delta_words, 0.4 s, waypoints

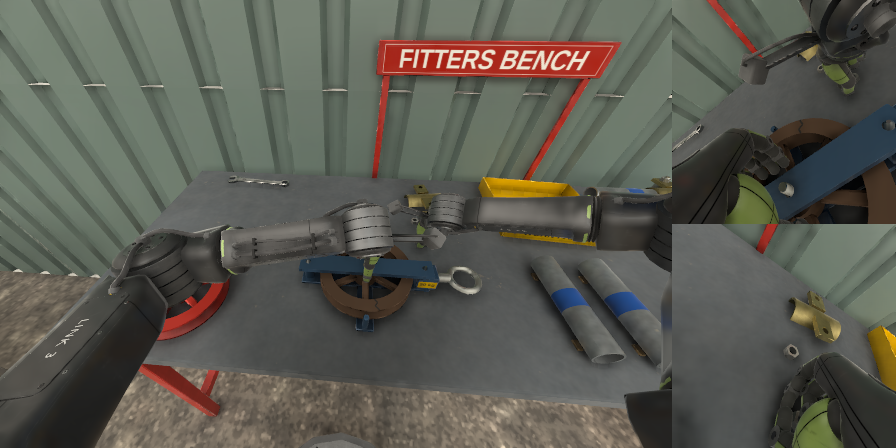R 232 502 477, -2 100 0, 31 1 95, 0, tips 20 40 102, 20 53 105, 6 45 63, -10 43 56, -22 42 50. L 67 430 348, 1 100 0, -8 0 -100, 58, tips 15 -10 124, 21 -83 125, 4 -83 125, -12 -84 122, -27 -86 109. Base. Head -7 42. Camera 495, 0 67 74, 100 0 0

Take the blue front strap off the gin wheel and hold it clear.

R down 2 tipaway 0t500505500i501494498m500500500r500500500l500500500 L left 1 down 8 close 1t500500500i500500500r500500500 B500500500
